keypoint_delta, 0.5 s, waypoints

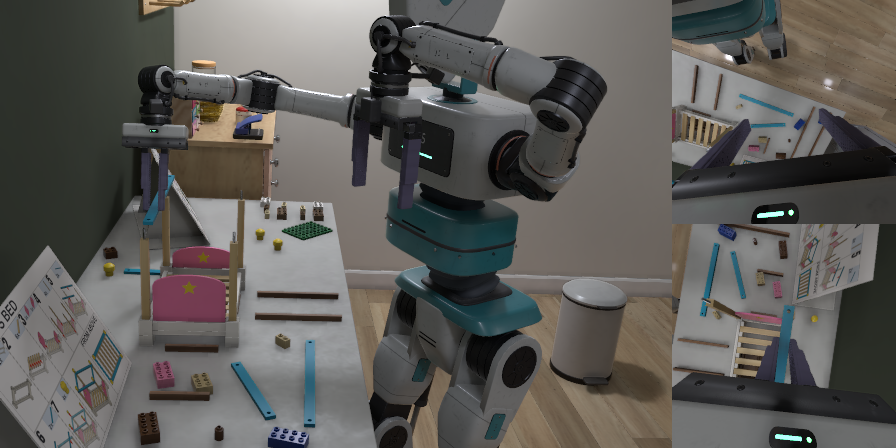R -351 486 1447, 3 95 -31, -100 0 -7, 19. L 98 354 1205, 0 100 0, 52 0 -85, 128. Base. Camera 772, 2 33 94, 100 -6 0

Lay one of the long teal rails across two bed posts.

R492512495481500500516500502 B500500500
